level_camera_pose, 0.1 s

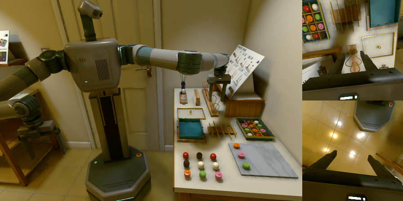R -517 557 602, 0 100 0, 98 0 18, 128. L 392 513 985, -1 100 0, -99 -1 13, 62. Base. Camera 635, -3 45 89, 100 6 0
R371639400500600500598500518128 L598628496499600500401499513062 B500500500

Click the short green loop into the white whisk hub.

R371639401500600500598500518128 L598639496500600500401500513062
